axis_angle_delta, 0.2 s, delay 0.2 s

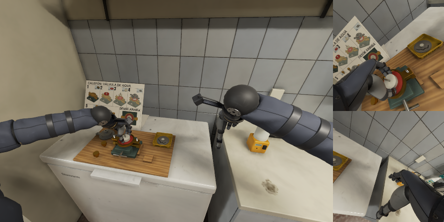R 561 5 222, 0 0 -100, 100 0 0, 96, tips 15 -12 123, 21 106 124, 4 106 125, -13 107 122, -28 104 102. L 513 432 95, 0 0 -100, -97 -22 0, 40, tips 15 -17 124, 24 -72 126, 6 -72 125, -11 -43 56, -23 -41 51. Base. Camera 133 36 555, 78 35 -52, 40 -92 0

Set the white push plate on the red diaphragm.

right position: 0.0 0.0 0.0
left position: 0.0 0.4 2.0; rotation: 0.43 -0.90 -0.06 0.1; gripper: 6.7; thumb: 0.0 1.6 0.0; index: 0.0 -1.9 0.0; middle: 0.0 -1.8 0.0; ring: 0.0 0.2 0.4; little: 0.1 0.1 0.3
base: 0.0 0.0 0.0
